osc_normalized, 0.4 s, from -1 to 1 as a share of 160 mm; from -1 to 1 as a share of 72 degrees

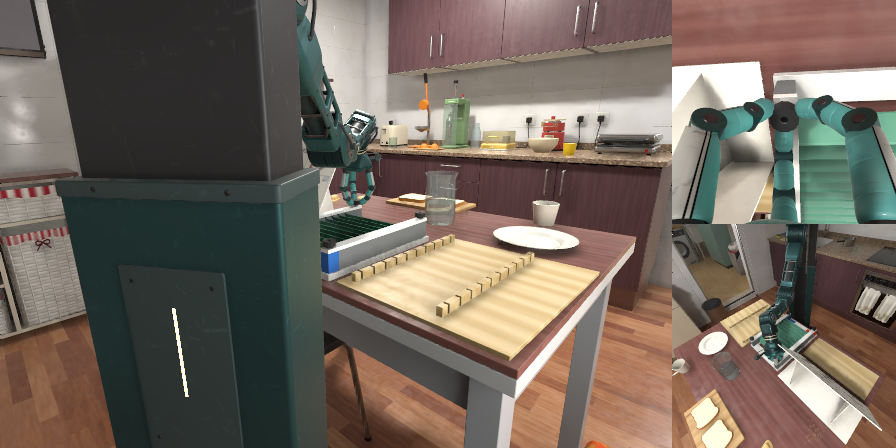R 672 3 88, 5 3 -100, -91 -41 -6, 23, tips 0 -20 153, 18 10 152, -16 10 153. Base. Camera -450 -238 322, 93 25 -26, 26 -97 -2

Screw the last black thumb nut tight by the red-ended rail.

[0.002, 0.001, 0.002, -0.016, -0.011, 0.261, 0.58, 0.000, -0.041, 0.005, 0.035, 0.024, 0.004, -0.038, 0.018, 0.008, 0.000, 0.000, 0.000]
